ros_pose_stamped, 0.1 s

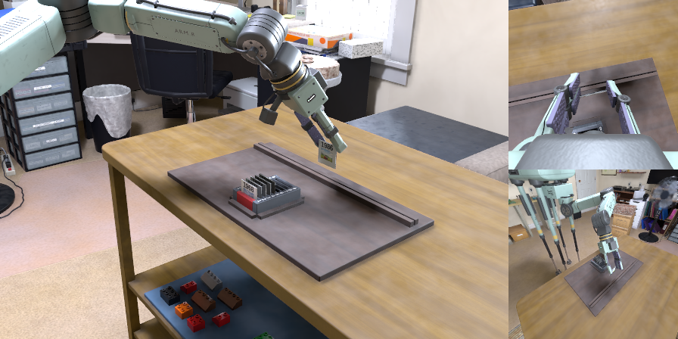R 794 -349 119, 49 -31 -82, -51 -86 2, 45. Camera -72 -771 491, 75 51 -42, 57 -82 0
pose: {position: {x: 0.7944, y: -0.3495, z: 0.1189}, orientation: {x: 0.919, y: -0.250, z: 0.290, w: 0.088}}
gripper: {position: 0.0448}

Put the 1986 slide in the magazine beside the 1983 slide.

pose: {position: {x: 0.7593, y: -0.3239, z: 0.1240}, orientation: {x: 0.918, y: -0.249, z: 0.290, w: 0.106}}
gripper: {position: 0.0427}
